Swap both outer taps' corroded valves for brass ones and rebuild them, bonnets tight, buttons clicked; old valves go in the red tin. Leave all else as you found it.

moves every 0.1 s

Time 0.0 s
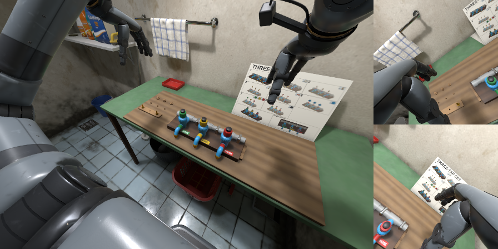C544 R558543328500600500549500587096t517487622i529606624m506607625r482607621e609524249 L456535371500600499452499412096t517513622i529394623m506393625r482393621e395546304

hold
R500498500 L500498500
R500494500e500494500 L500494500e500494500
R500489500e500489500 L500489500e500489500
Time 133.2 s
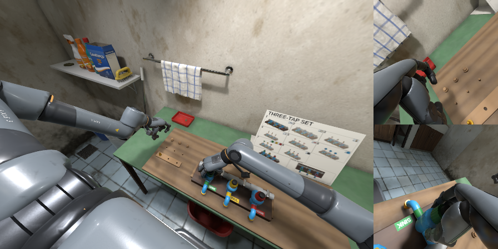C544 R528651316500600500401500488036t517521623i526574625m506571625r486542556e604587250 L464632365500600500438500421022t518480608i526427609m506456575r487460566e399526299

R501498500500448499500
R501499500500448499500t501511498i499490498m500494498
R501499500499448499500t501510498
R501499500499448498500t501508498i499491498m500495498
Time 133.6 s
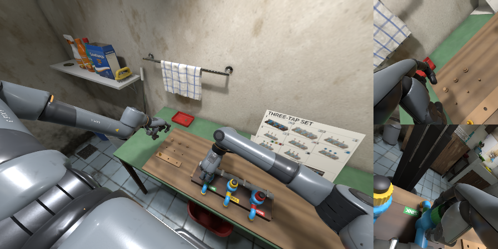C544 R528651316499600500437499422036t516520624i526574625m506571625r486542556e590583265 L464632365500600500438500421022t518480608i526427609m506456575r487460566e399526299

R501499500500449498500e463487528
R501499500501450498500t501509498e468481525
R501499500500458499500t502514498i499489498m500493498e475479519
R502499501500469499500t502519496i499487497m500491497
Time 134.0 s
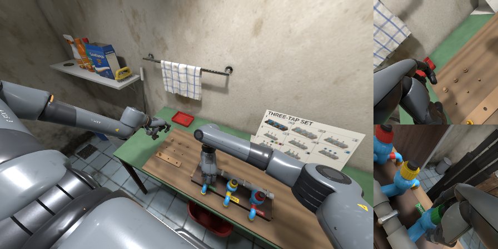C544 R527651316499600499498499400036t516520623i526573625m506571624r486542556e577576275 L464632365500600500438500421022t518480608i526427609m506456575r487460566e399526299

R502499501500482498500i499486497
hold
hold
R501499501501501499500t502514497i499490498m500493498
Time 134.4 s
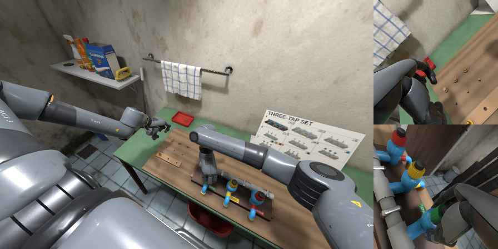C544 R527651316500600499509499400035t516520623i526573625m506571624r486542556e574575277 L464632365500600500438500421022t518480608i526427609m506456575r487460566e399527299

R501499501501503500500t501505500i500497500m500498500
R501499501500508500500t500499500i500501500m500501500
R501499501500514499500t500499500i500501500m500501500
R501499501500525499500t500498500i500502500m500502500
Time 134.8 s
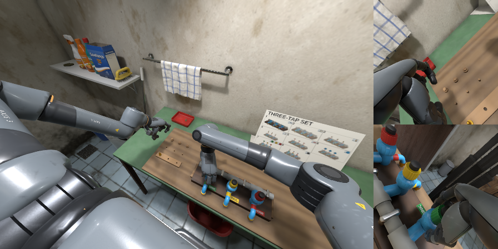C544 R528651316500600500493500400040t516518624i526575625m506574625r486542556e576576276 L464632365500600500438500421022t518480608i526427609m506456575r487460566e399527299

R501500501500537500500t501498500i500502500e522505489
R501500501500547501500t501495500i500505500m500505500r500499502
R501499500500553501500t501497500m500506500r500499505e539506476
R502499500500555501500i500502500r500499505
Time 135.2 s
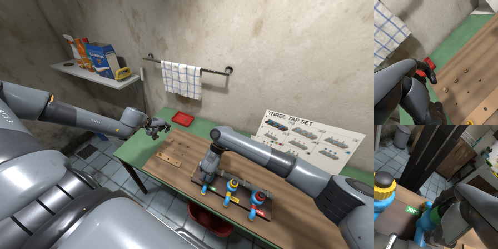C544 R528651316501600500429501429048t517515624i527580625m506579625r487541560e588578269 L464632365500600500438500421022t518480608i526427609m506456575r487460566e398527299

R502499500500556501500m500501500r500499506
R501500500500556501500i500499500r500499505e539504463
R501500500500555501500r500499504
R501500499500552501500
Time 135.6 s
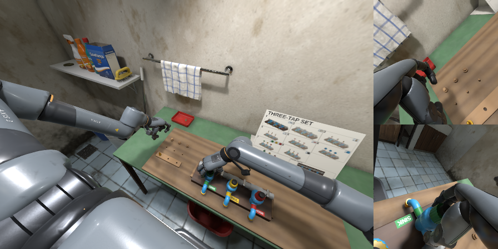C544 R528651316502600500400502504048t517514624i526579625m506579625r487540566e604579254 L464631365500600500438500421022t518480608i526427609m506456575r487460566e399526299

R500500498500549502500r500500501
R499500498501546502500r500500501
R499500498501546501500e502532465
R499501497500547501500
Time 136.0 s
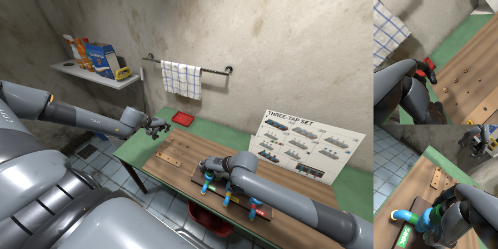C544 R528651316501600499426501567048t517514624i526579625m506579625r487540567e610586240 L464632365500600500438500421022t518480608i526427609m506456575r487460566e399526299

R499501498500551501500
R499501499501554500500
R499501500501556499500
R500500500501557499500
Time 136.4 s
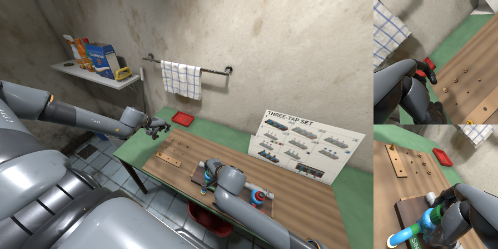C544 R528651316499600499497501600048t517514624i526579625m506579625r487540567e597607230 L464632365500600500438500421022t518480608i526427609m506456575r487460566e399526299

R499500499500557499500e447534503
R499500499500555499500
R499501500500552499500
R499500499500543499500
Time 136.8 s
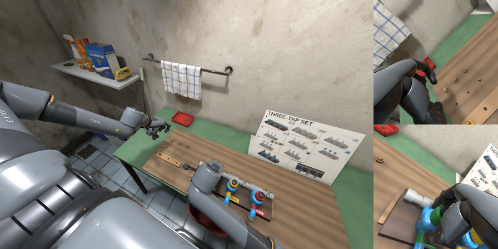C544 R528651316499600500568501573048t517514624i526579625m506579625r487540567e574620232 L464632365500600500438500421022t518480608i526427609m506456575r487460566e399526299

R499500499500524499500
R500500499500508499500
hold
R500500499
